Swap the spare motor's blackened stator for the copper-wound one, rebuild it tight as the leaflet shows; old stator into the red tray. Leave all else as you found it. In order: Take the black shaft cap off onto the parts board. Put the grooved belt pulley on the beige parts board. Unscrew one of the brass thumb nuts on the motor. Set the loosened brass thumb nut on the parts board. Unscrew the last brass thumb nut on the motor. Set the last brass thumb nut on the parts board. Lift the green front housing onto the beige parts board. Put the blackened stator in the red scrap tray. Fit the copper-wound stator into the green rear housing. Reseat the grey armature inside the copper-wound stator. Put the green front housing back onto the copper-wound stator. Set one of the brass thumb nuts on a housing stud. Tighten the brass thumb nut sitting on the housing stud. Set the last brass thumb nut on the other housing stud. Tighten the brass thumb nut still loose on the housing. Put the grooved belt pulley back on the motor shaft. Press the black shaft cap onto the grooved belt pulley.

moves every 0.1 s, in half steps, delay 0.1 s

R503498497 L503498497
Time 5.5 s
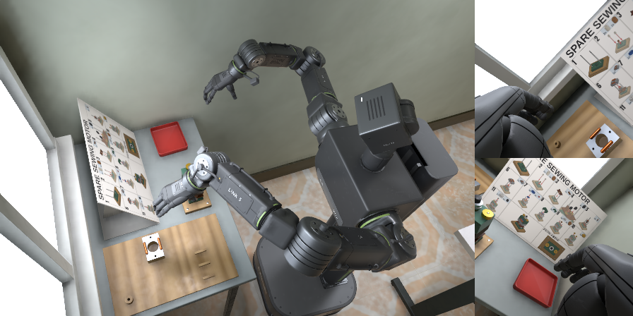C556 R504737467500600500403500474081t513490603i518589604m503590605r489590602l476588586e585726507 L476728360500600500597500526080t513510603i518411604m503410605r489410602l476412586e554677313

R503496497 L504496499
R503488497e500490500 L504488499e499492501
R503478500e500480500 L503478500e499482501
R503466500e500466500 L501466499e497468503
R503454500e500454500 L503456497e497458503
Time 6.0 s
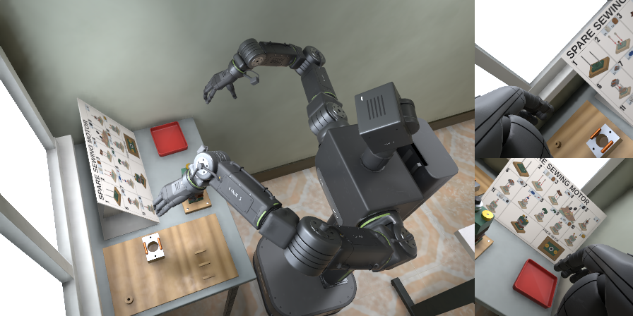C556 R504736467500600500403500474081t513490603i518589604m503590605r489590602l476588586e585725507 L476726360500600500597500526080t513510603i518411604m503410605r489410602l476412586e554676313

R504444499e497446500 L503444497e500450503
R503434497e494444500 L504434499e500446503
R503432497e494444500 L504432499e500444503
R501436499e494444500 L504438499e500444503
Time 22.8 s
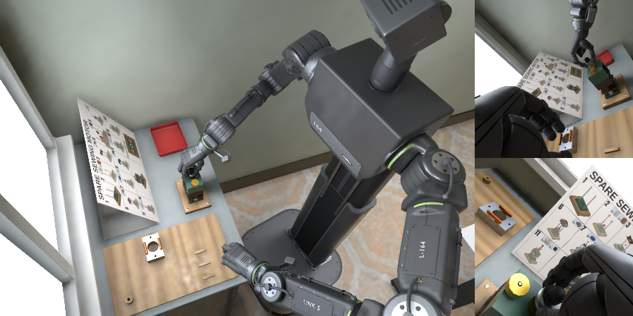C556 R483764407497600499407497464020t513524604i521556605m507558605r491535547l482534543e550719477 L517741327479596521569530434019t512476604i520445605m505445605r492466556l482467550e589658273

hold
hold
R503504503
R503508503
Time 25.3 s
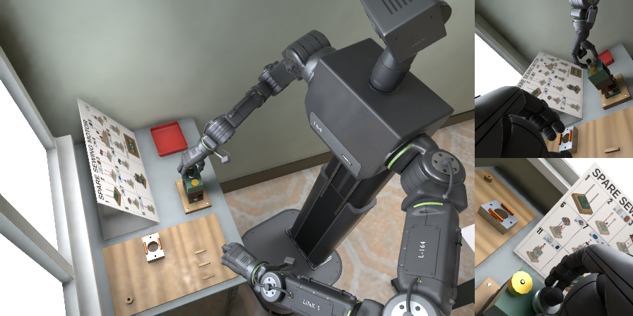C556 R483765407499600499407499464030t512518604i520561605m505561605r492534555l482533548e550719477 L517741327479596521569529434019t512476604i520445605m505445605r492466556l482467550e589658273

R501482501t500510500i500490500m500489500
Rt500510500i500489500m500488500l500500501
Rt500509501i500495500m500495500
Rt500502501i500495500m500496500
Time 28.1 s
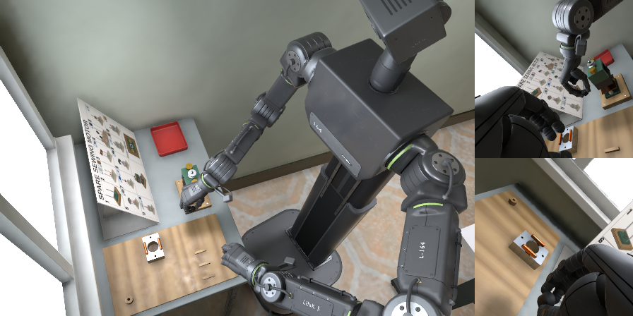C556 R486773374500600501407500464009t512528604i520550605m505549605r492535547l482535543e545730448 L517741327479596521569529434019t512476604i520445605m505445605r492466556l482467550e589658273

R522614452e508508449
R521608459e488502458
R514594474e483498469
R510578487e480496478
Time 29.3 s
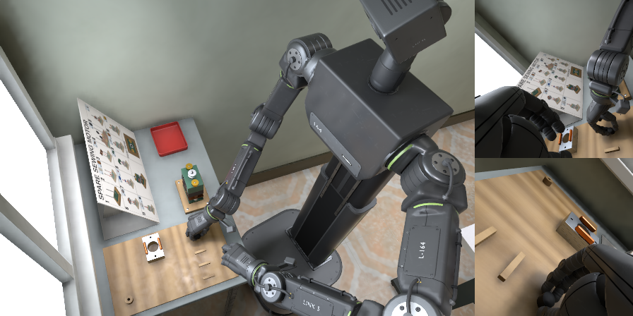C556 R490800365500600501407500464013t512526604i520552605m505551605r492535547l482535543e542730439 L517741327479596521569530434019t512476604i520445605m505445605r492466556l482467550e589658273

Rt500497500i500504500m500506500r500500502l500499501
Rr500499505l501497503
Rl500499503
Ri500501500l500499503
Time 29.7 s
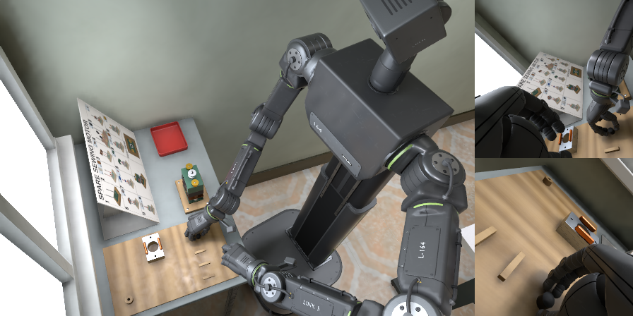C556 R490800365500600501407500464021t512523604i520556605m505557605r492534551l482533545e542730439 L517741327479596521569530434019t512476604i520445605m505445605r492466556l482467550e589658273

Rt500499500r500500502l500500504
hold
Rr499500503l500500503
Rr499500502
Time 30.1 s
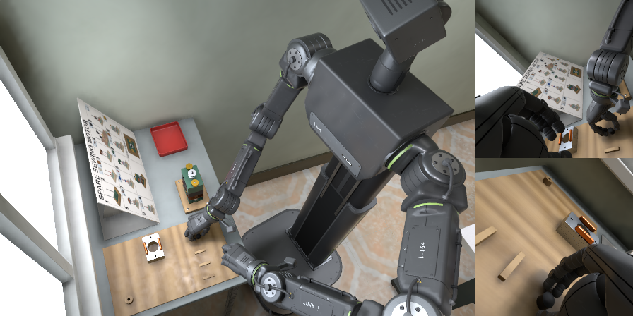C556 R490800365500600501407500464023t512522604i520557605m505557605r492534554l482533549e542730439 L517741327479596521569530434019t512476604i520445605m505445605r492466556l482467550e589658273

hold
Rr500500501
R501490501
R501474501
R499452507t501494500i500506500m500506500
R496428516t501492500i500508500m500508500
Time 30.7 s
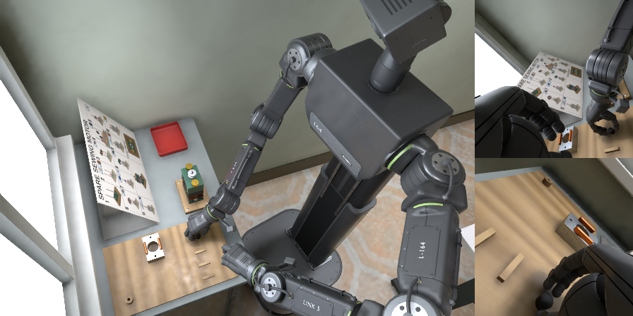C556 R490799365500600501407500464023t512522604i520557605m505557605r491534555l482533550e542730439 L517741327479596521569530434019t512476604i520445605m505445605r492466556l482467550e589658273

R489406528
R485390541m500503500
R481380554e474480567
R478374560e467476568
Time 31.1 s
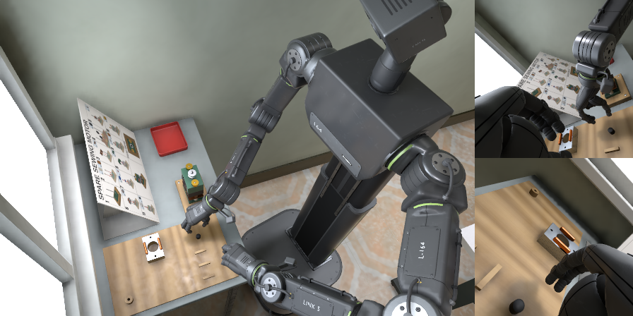C556 R489785369500600500407500464038t513515604i520565605m505565605r491534555l482533550e541729446 L517741327479596521569530434019t512476604i520445605m505445605r492466556l482467550e589658273

R478376565
R479384575
R482406589
R487434608
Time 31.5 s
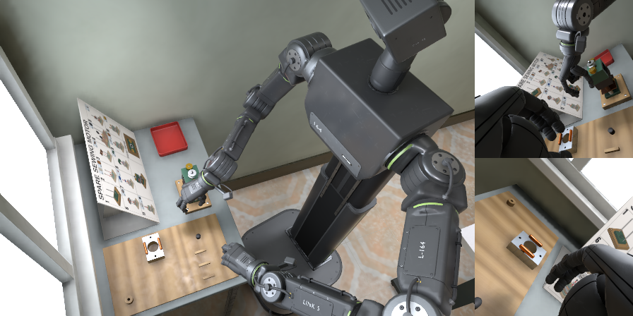C556 R485765379500600500407500464038t513514604i520565605m505565605r491534555l482533550e537725458 L517742327479596521569530434019t512476604i520445605m505445605r492466556l482467550e589658273

R491464615
R494486615
R497500598
R498506576500500500500
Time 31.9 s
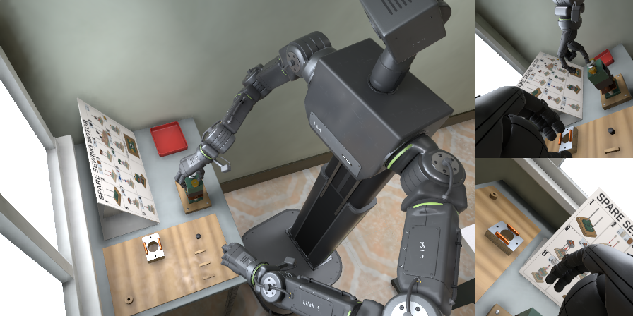C556 R483757397500600500407500464038t513514604i520565605m505565605r491534555l482533550e537718474 L517741327479596521569530434019t512476604i520445605m505445605r492466556l482467550e589658273

R500504551
R502502527
hold
hold
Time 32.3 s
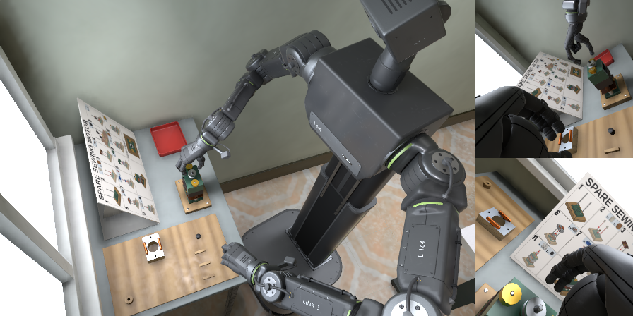C556 R483758407500600500407500464038t513514604i520565605m505565605r491534555l482533550e539712483 L517741328479596521569529434019t512476604i520445605m505445605r492466556l482467550e589658273

hold
R501510501
R501520504
R501530504
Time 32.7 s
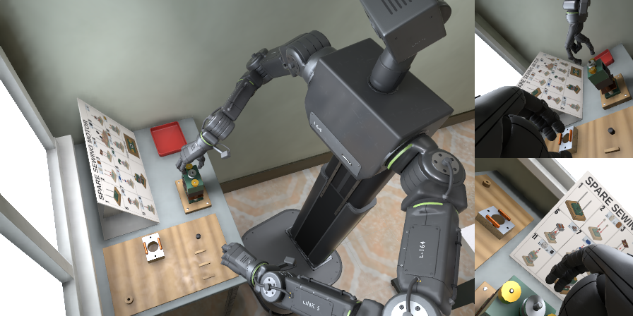C556 R483759407500600500407500464038t513514604i520565605m505565605r491534555l482533550e539712483 L517741327479596521569529434019t512476604i520445605m505445605r492466556l482467550e589658273

R501534504
R501532501
R503526500t500503501i500497500m500497500
R503518500t500508501i500491500m500491500
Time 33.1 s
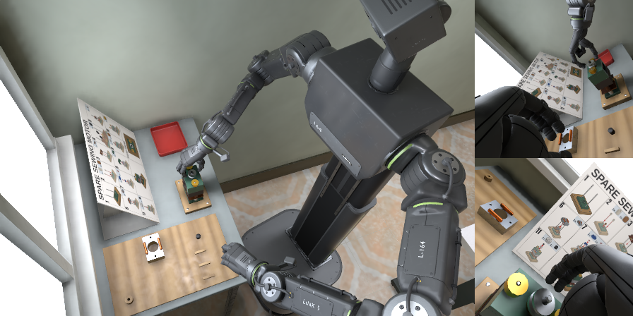C556 R483765408500600500407500464037t513514604i520565605m505564605r491534555l482533550e541713482 L517741327479596521569529434019t512476604i520445605m505445605r492466556l482467550e589658273

Rt500504500i500495500m500496500
Rt500507499i499497500m500497499r500500499
R501502501t500503500i500497500m500497500r500500501
Rt500504500i500495500m500495500r500500501
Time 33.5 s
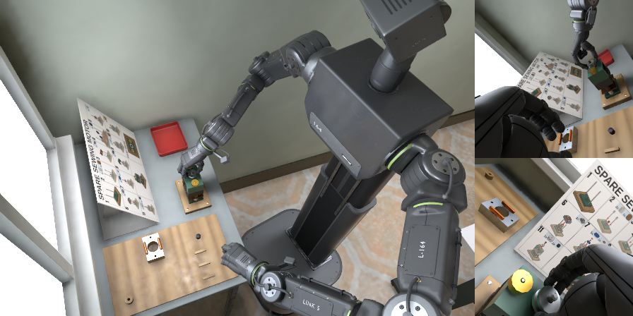C556 R483766408500600500407500464025t513521604i520559606m505558605r492534555l482533550e542713482 L517741327479596521569529434019t512476604i520445605m505445605r492466556l482467550e589658273

Rt500498500i500497500
Rt500504499m500500499r500500499
R503498500t500510498i499497499m500499499r500500498l501500499
R503492500t501515496i499495498m500497498r500500497l501500498e490494504
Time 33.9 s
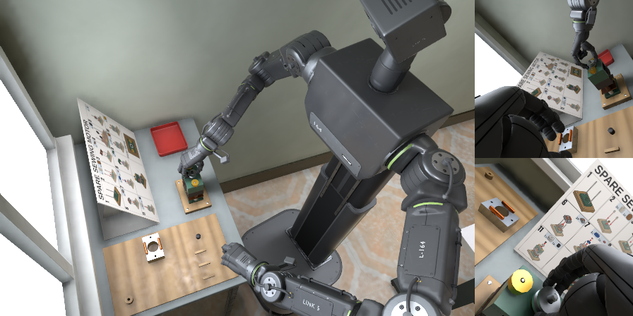C556 R483766408500600500407500464024t513520605i520557606m505557605r492534556l482533550e542713482 L517741327479596521569529434019t512476604i520445605m505445605r492466556l482467550e589658273

R503482500t501513497m500495498e489492506
R501472501i499493498m500493498r500500498l501500498
R501464501r500500498l500500498
R501462501r500500498
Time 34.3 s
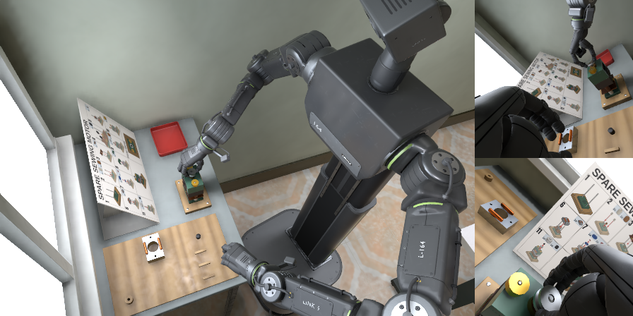C556 R483763408500600500407500464022t513523604i520557605m506557605r492534553l483533547e540712483 L517741327479596521569529434019t512476604i520445605m505445605r492466556l482467550e589658273

R503466500r500500498l500500498
R503476500
Rt502512497r500500498l500501498
hold
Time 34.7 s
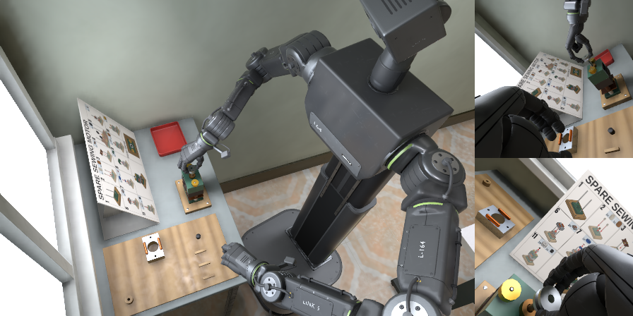C556 R483758408500600500407500464022t513522604i520557605m506557605r492533550l482534545e539711484 L517741327479596521569529434019t512476604i520445605m505445605r492466556l482467550e589658273

R501498501
Rr500501498l500501498
hold
R503498494
R503496480
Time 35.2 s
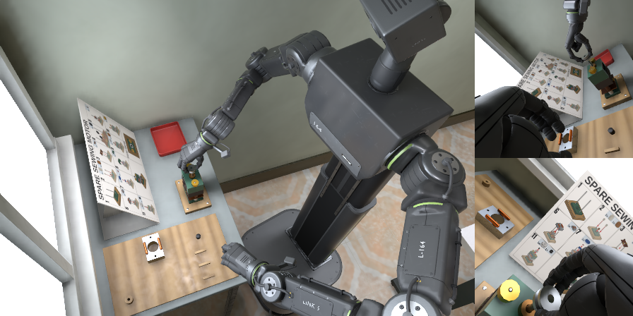C556 R483758408500600500407500464022t513522604i520557605m506556605r492534548l482535543e539711484 L517741327479596521569529434019t512476604i520445605m505445605r492466556l482467550e589658273

R504494459
R504490436r500501499
R505494418
R506498402
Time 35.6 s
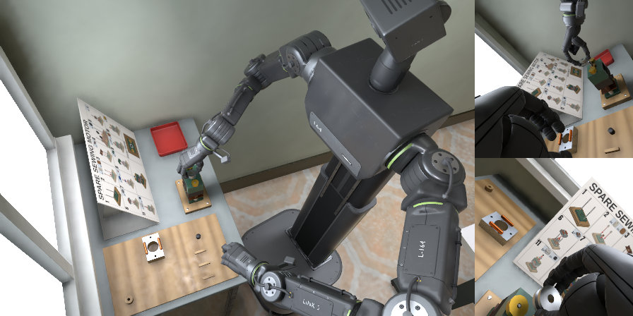C556 R483757399500600500407500464022t513522604i520557605m506556605r492535547l482535543e537716476 L517741328479596521569529434019t512476604i520445605m505445605r492466556l482467550e589658273

R508514401
R510536407
R512564425
R515590442
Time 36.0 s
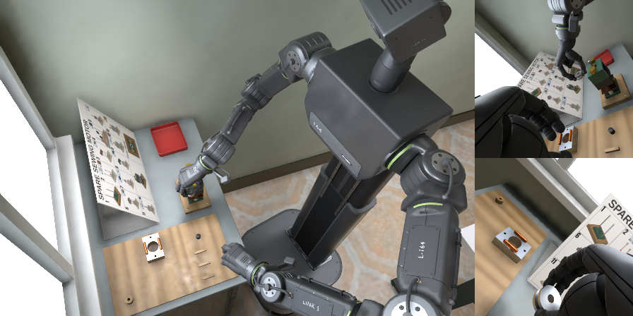C556 R483761385500600501407500464022t513522604i520557605m506556605r492535547l482535542e536722464 L517742327479596521569529434019t512476604i520445605m505445605r492466556l482467550e589658273

R515608456
R515620465e519520455
R514620472
R513614479
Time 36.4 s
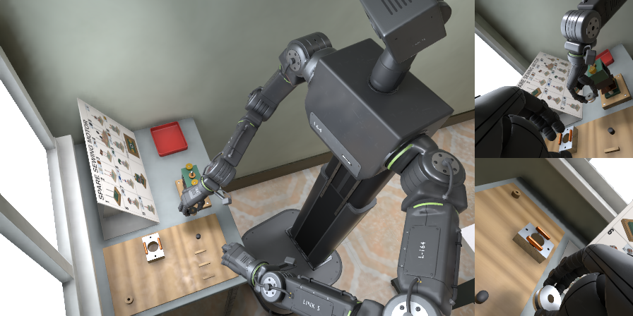C556 R486781376500600501407500464022t513522604i520557605m506556605r492535547l482535542e540728453 L517741327479596521569529434019t512476604i520445605m505445605r492466556l482467550e589658273

R510602484
R507586493
R506566497
R504548501
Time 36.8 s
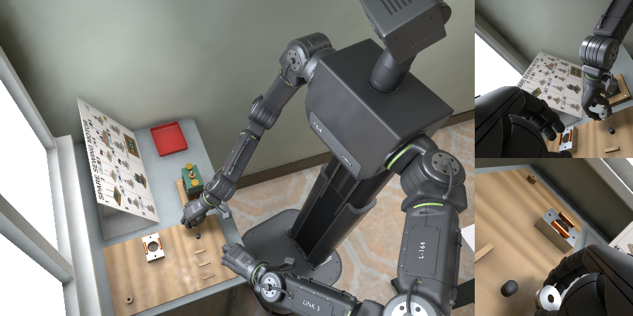C556 R487796374500600500407500464022t513522604i520557605m506556605r492535547l482535542e542729447 L517741327479596521569529434019t512476604i520445605m505445605r492466556l482467550e589658273

R503532503t500506499i500497500m500497499
Rt500501500i500499500m500499500
Rt500499500i500501500m500501500
Rt500499500i500502500m500502500
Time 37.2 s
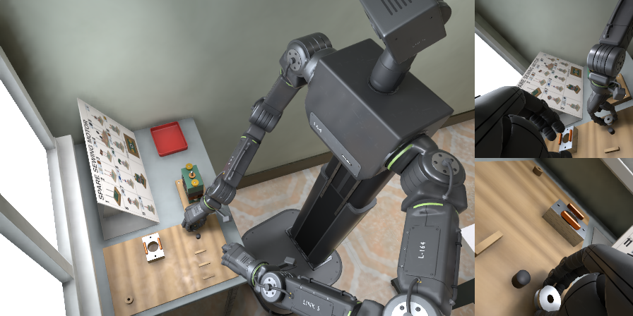C556 R487800374500600500407500464023t513521605i520557606m506557605r492535547l482535542e542730445 L517741327479596521569530434019t512476604i520445605m505445605r492466556l482467550e589658273

Rt500498500i500503500m500503500
Rt500497500i500503500m500503500
Rt500495500i500504500m500504500r500500502l500499503
Rt500494500r500499503
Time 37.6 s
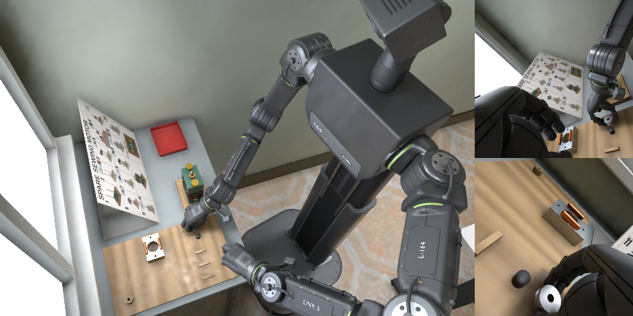C556 R487800374500600500407500464028t513519605i520561606m506560605r492535547l482535543e542730445 L517741327479596521569530434019t512476604i520445605m505445605r492466556l482467550e589658273

Rr500499506l501498505
Rt500498500l500499502
Rt500501500
Rr500500502l500500501
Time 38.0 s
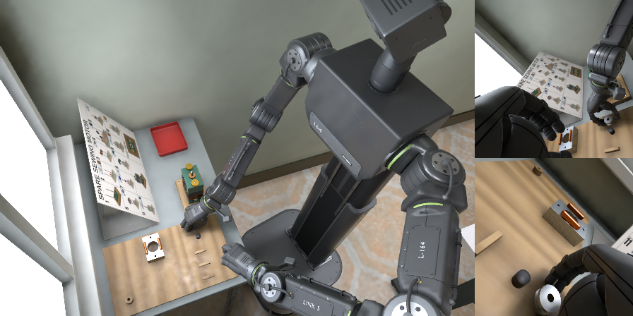C556 R487800374500600500407500464035t513516605i520563606m506562605r492534554l482533547e542730445 L517741327479596521569530434019t512476604i520445605m505445605r492466556l482467550e589658273

Rr500500502
hold
Rr500500502l500500501
Rl500500501
R501496501l500500502
R501486501
R501470501
R499448504
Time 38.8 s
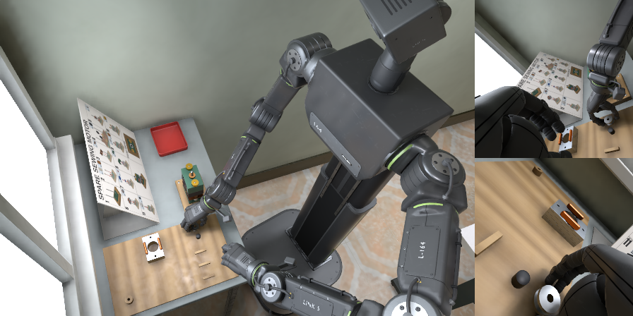C556 R487800374500600500407500464034t513516605i520563606m506563605r492534556l482533550e542730445 L517742327479596521569530434019t512476604i520445605m505445605r492466556l482467550e589658273

R497430509500502500500
R496410516500506500500e488490533
R493394521500508500500
R490384527500510500500
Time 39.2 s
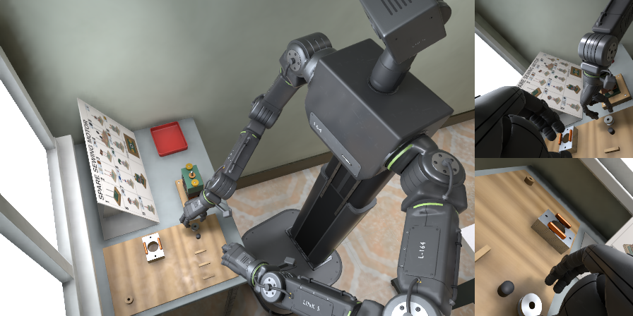C556 R486788375500600500406500466034t513516605i520563606m506563605r492534556l482533550e541728451 L517741327479596521569530434019t512476604i520445605m505445605r492466556l482467550e589658273

R490380530500510500500
R492382537500512500500
R495390542500512500500
R498410557501512499500
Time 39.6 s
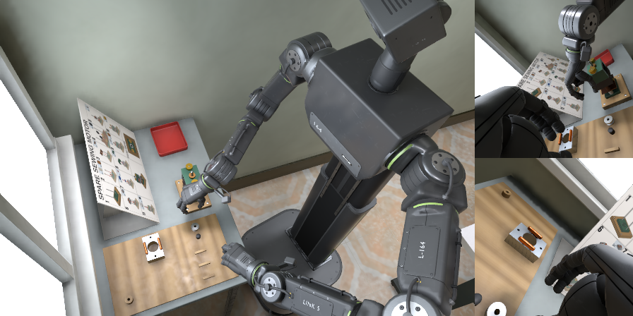C556 R485768380500600500404500472034t513516605i520563606m506563605r492534556l482533550e540726457 L517742327479596521569530434019t512476604i520445605m505445605r492466556l482467550e589658273

R501434568501512499500e495480551
R505462578501510499500
R508482578500508500500
R509496568500506500500
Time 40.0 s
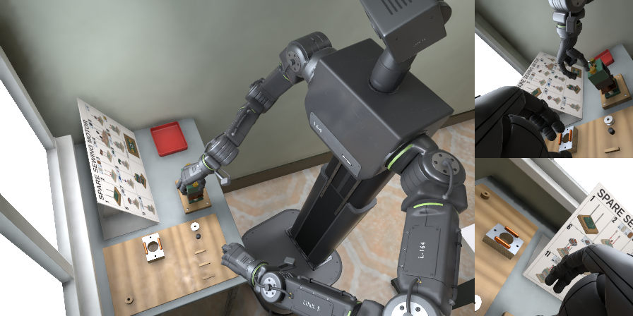C556 R485758391500600500403500478034t513516605i520563606m506563605r492534556l482533550e540723466 L517741327479596521569530434019t512476604i520445605m505445605r492466556l482467550e589658273

R509502554500506500500
R507504532
hold
hold
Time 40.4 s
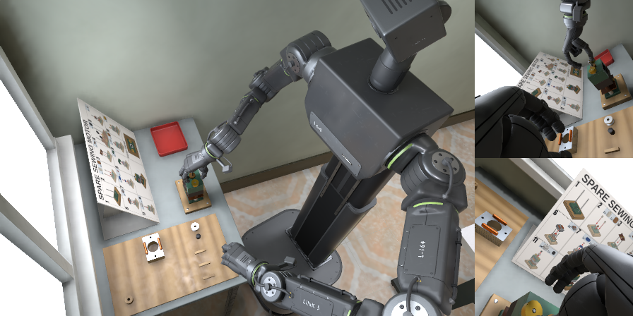C556 R486758399500600500402500480034t513516605i520563606m506563605r492534556l482533550e543721472 L517741328479596521569529434019t512476604i520445605m505445605r492466556l482467550e589658273

hold
R500510503
R500522503
R500536503
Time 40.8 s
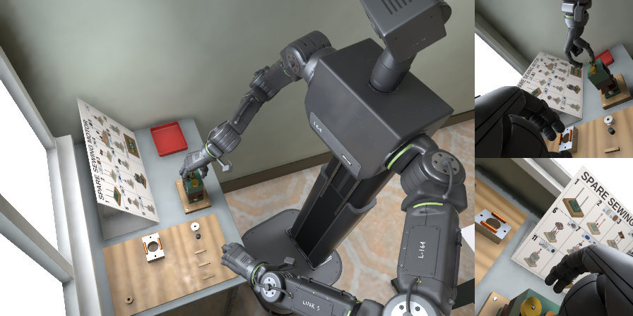C556 R486760399500600500402500481034t513516605i520563606m506563605r492534556l482533550e543721472 L517741327479596521569529434019t512476604i520445605m505445605r492466556l482467550e589658273

R501540501
R501538501
R503530503t500503500i500496500m500497500
R501518501t500509500i500491500m500491500
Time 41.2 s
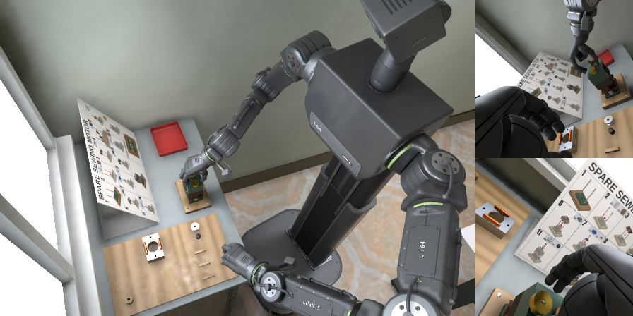C556 R486765400500600500402500481034t513516605i520563606m506563605r492534556l482533550e544721472 L517741327479596521569529434019t512476604i520445605m505445605r492466556l482467550e589658273

R501510501t500504499i500498499m500498499
Rt500512497i499494498m499494498r500500498l501500499
Rt499503500i500495500m500496500r500500499l501500500
R503500500t499497501i500497501m500497501
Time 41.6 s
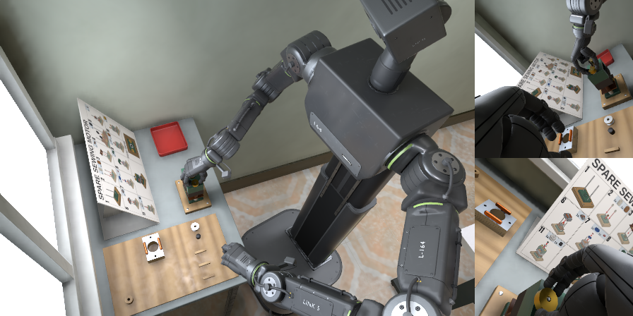C556 R486767400500600500402500481020t513524604i520557604m505556604r492534555l482533550e545722471 L517741327479596521569529434019t512476604i520445605m505445605r492466556l482467550e589658273

Rt500501500i500501500m500501500
Rt501513496i499497498m500496498r500500499l500500499
Rt502523492i498491497m499491496r500500497l500500498
Rt502523491i498490496m499489495
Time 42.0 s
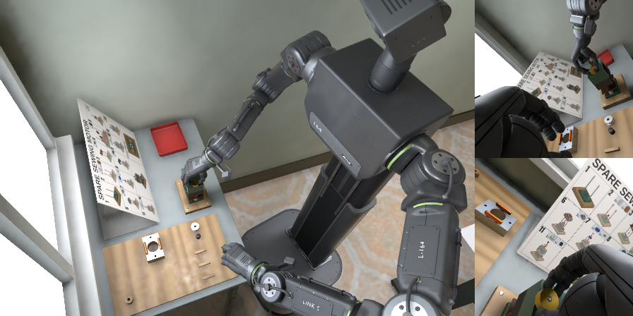C556 R486768399500600500402500481018t513525604i520555605m505556605r492534554l482533549e545722471 L517742327479596521569529434019t512476604i520445605m505445605r492466556l482467550e589658273

R501498501500494500500t502523491i498488496m499487495l500500498
R500498503500462500500m500487495r500500498l500500498
R500498503500424500500r500500498e434436567
R501498501500394500500r500500498l501501498
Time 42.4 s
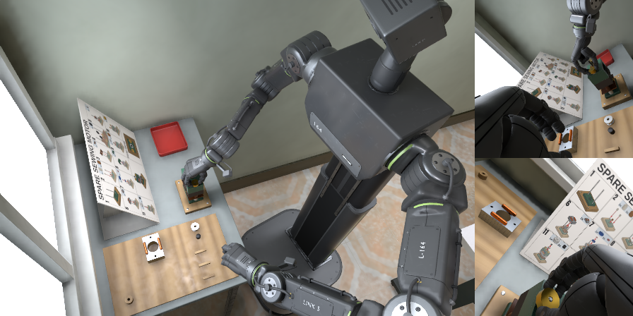C556 R486768399500600500404500470016t514526604i519555604m504554604r492534551l482533547e544721473 L517741327479596521569530434019t512476604i520445605m505445605r492466556l482467550e589658273

R501498501500380500500
R503498500499378499500t501523491i499489497r500500498l500501498
R503498503497384500500
R500498503497418500500
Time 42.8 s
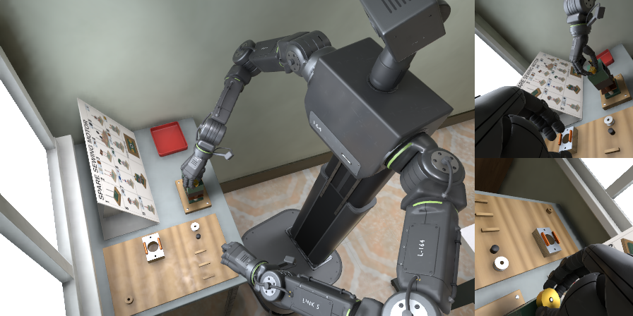C556 R486768399500600501443501418016t513525604i519554604m505554604r492534549l482534545e528705484 L517741328479596520569529434019t512476604i520445605m505445605r492466556l482467550e589658273

Rr499501499l500501499
R501498501
hold
hold
